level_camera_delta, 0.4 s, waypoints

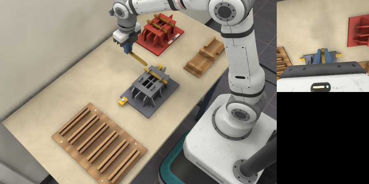R -46 793 716, 0 100 0, 70 0 72, 11. Camera 928, 0 85 53, 100 0 0

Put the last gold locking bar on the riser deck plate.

R464518454500493500489
